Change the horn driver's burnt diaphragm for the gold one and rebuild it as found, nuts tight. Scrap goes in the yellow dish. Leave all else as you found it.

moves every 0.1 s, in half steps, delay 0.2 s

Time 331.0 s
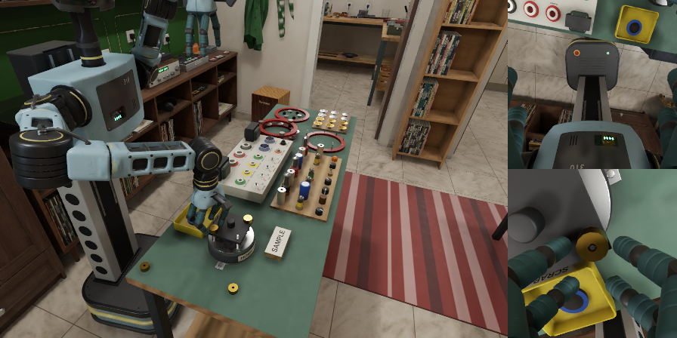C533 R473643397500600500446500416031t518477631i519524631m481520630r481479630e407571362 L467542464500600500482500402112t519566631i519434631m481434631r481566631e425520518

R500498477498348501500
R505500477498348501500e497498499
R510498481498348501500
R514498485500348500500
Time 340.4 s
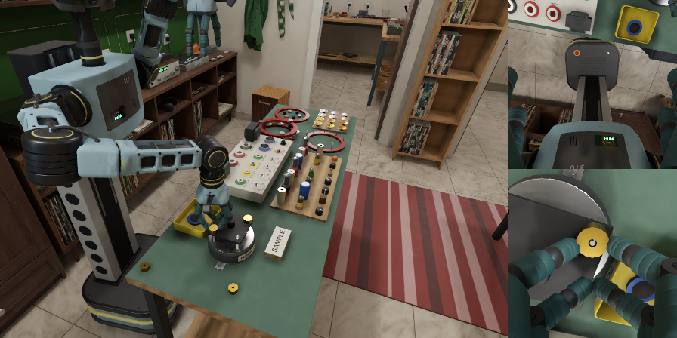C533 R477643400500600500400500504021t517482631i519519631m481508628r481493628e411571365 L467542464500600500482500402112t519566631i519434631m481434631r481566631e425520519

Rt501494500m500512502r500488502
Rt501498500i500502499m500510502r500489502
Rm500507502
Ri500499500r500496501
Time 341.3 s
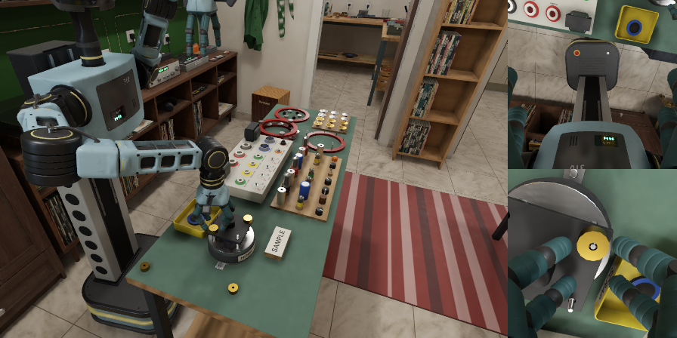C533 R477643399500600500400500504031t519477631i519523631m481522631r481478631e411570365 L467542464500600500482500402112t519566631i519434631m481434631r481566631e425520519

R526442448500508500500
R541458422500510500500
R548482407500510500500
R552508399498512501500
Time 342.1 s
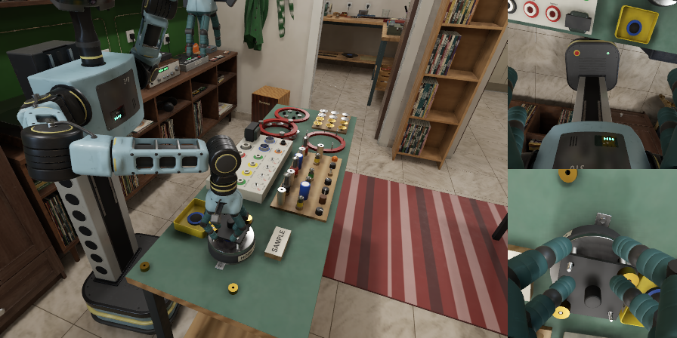C533 R488635378499600501401499514030t519477631i519523631m481523631r481477631e414571367 L467542464500600500482500402112t519566631i519434631m481434631r481566631e425520519

R515600465497510497500
R506592481497508499500
R502570493497506499500
R500542500
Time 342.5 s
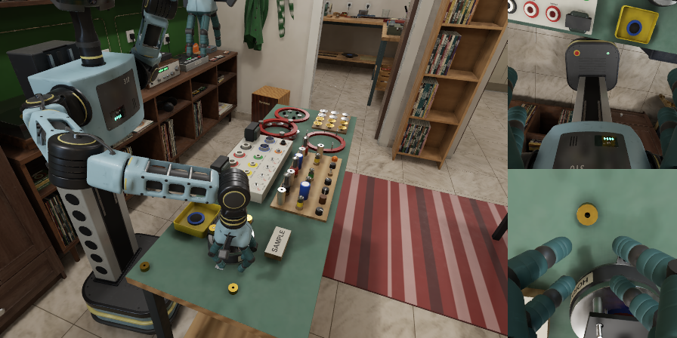C533 R493651369499600501402499519030t519477631i519523631m481523631r481477631e419578370 L467542464500600500482500402112t519566631i519434631m481434631r481566631e425520519

R499518503499502498500
hold
hold
hold
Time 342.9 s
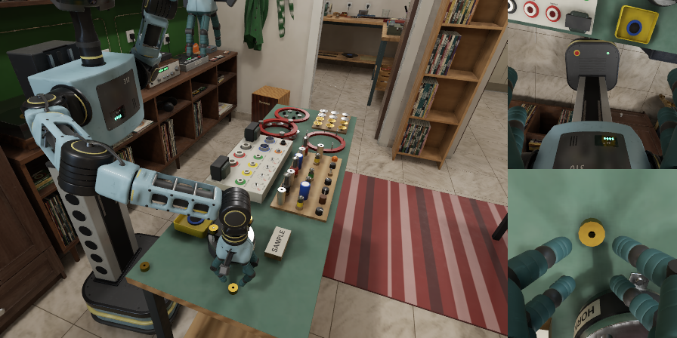C533 R493658368499600500402499521030t519477631i519523631m481523631r481477631e420581371 L467542464500600500482500402112t519566631i519434631m481434631r481566631e424520519

hold
hold
R498498501
hold
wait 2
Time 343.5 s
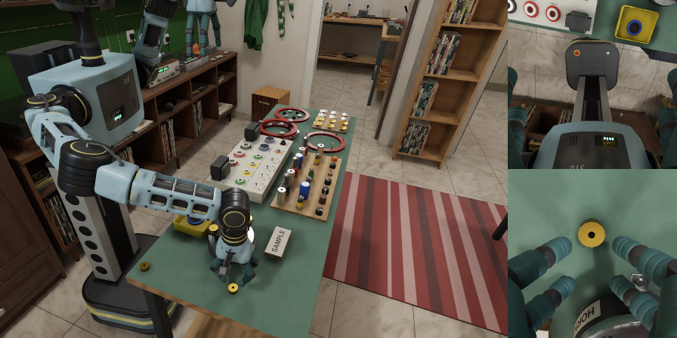C533 R493658368500600500402499521030t519477631i519523631m481523631r481477631e420581371 L467542464500600500482500402112t519566631i519434631m481434631r481566631e425520519

R499512504
R499526504
R499534504
R499532504
R497526503
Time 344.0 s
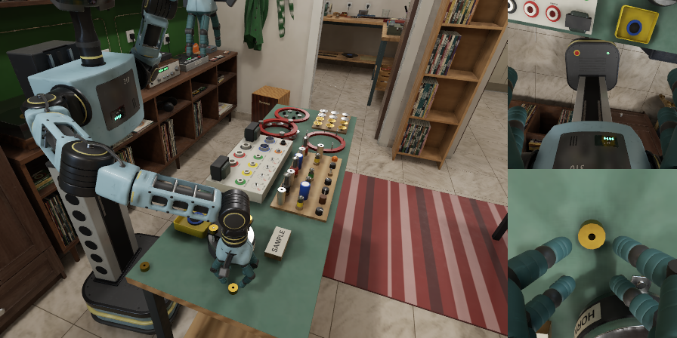C533 R493661368500600500402499522030t519477631i519523631m481523631r481477631e421583372 L467542464500600500482500402112t519566631i519434631m481434631r481566631e425520519

R499518503
hold
hold
hold
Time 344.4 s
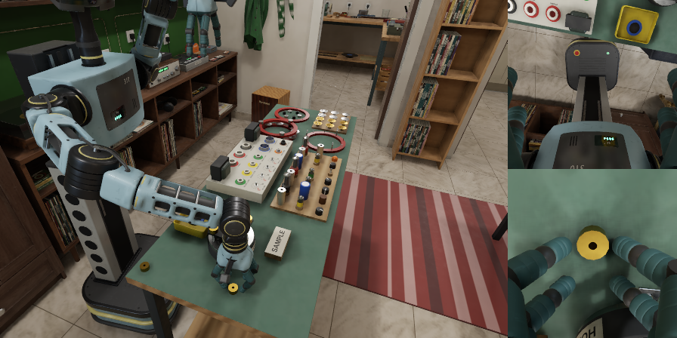C533 R494665368499600500402499521030t519477631i519523631m481523631r481477631e421585373 L467542464500600500482500402112t519566631i519434631m481434631r481566631e425520519

Rt500504500i500495500m500495500r500504500
hold
Rt500504500i500495500m500495500r500504500
Rt500504500i500495500m500496500r500504500
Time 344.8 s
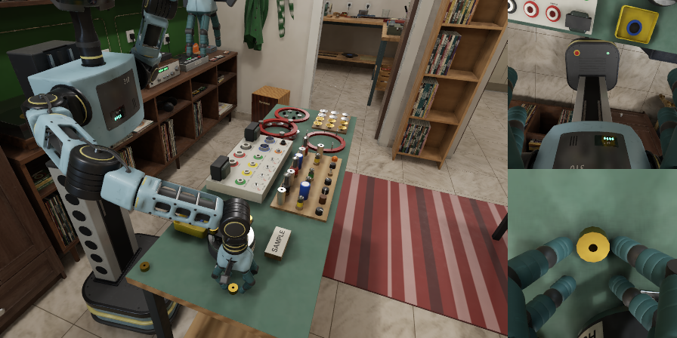C533 R494665368500600500402499521025t519480631i519520631m481520631r481479631e421585373 L467542464500600500482500402112t519566631i519434631m481434631r481566631e425520519

Rt500501500i500498499m500498499r500501500
Rt500504498i500492497m500493497r500506498
Rt500508497i500486495m500488495r500511496
Rt500510496i500483493m500486494r500514494
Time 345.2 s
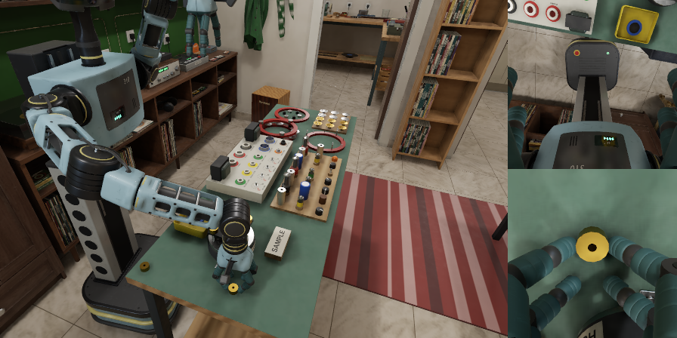C533 R494665368499600500402499521021t519481631i519518631m481516630r481483630e421585373 L467542464500600500482500402112t519566631i519434631m481434631r481566631e425520519

Ri500484494m500490496r500510496
R497490503t500510497i500484494m500494498r500506498
R497482503
R496472501
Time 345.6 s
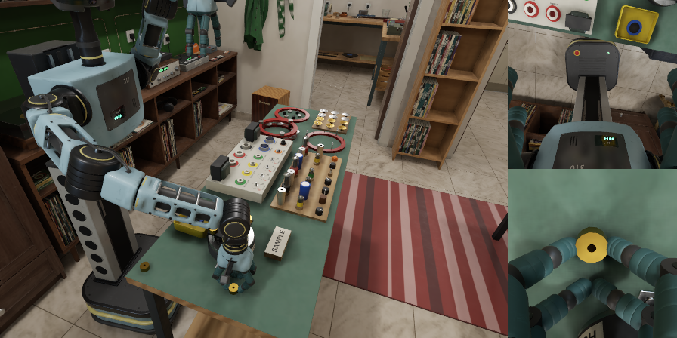C533 R494665368500600500402499521018t519482630i519517631m481505626r481493627e421585373 L467542464500600500482500402112t519566631i519434631m481434631r481566631e425520519

R496468501
R498474501
hold
hold
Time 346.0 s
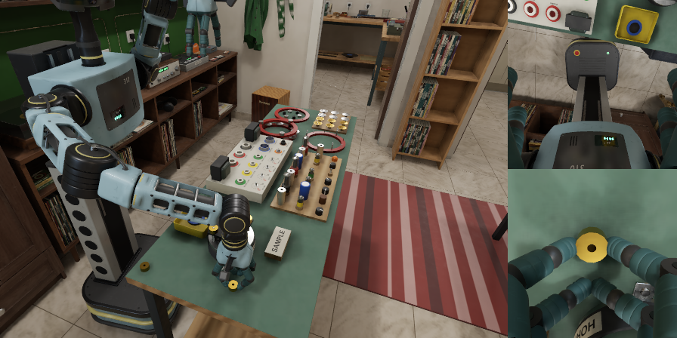C533 R493661368500600500402500521018t519482630i519517631m481505627r481493627e420583372 L467542464500600500482500402112t519566631i519434631m481434631r481566631e425520519

R497496503
hold
hold
hold
R499478503e501484502
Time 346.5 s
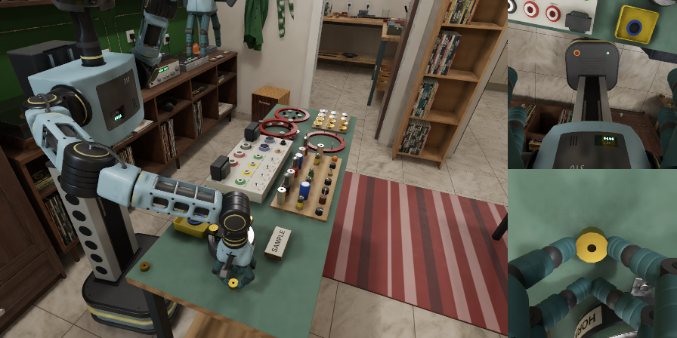C533 R493660368500600500402500521018t519482630i519517631m481505627r481493627e420582372 L467542464500600500482500402112t519566631i519434631m481434631r481566631e425520519

R499456503
R499428503499504498500
R498410507500510500500
R501396521500522500500
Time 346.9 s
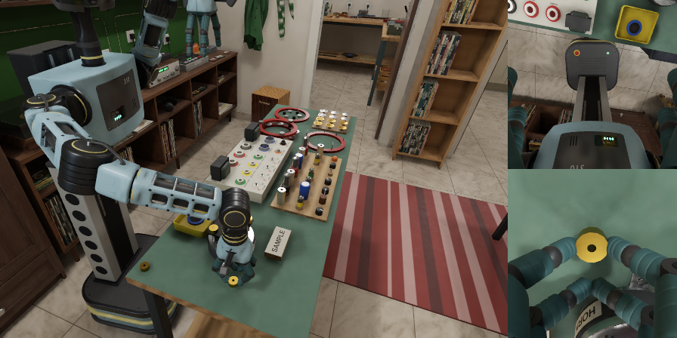C533 R494655368500600500402500522018t519482630i519517631m481505627r481493627e420579371 L467542464500600500482500402112t519566631i519434631m481434631r481566631e425520519

R504392541500534500500
R507402568500544500500
R510420590500548500500
R512454602500546500500
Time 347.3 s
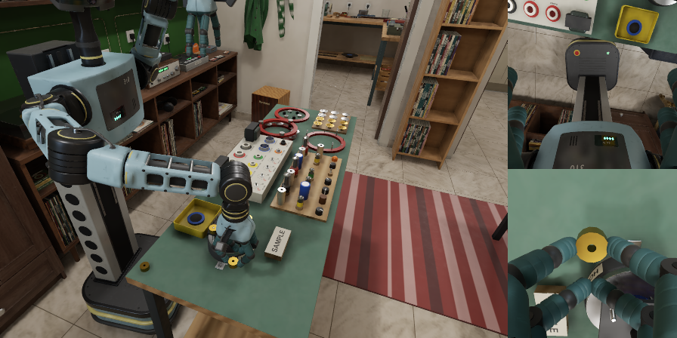C533 R494639373500600500407500537018t519482630i519517631m481505627r481493627e418572370 L467542464500600500482500402112t519566631i519434631m481434631r481566631e425520519

R512486600500544500500
R509516580500536500500
R505534551501530502500
R501530527
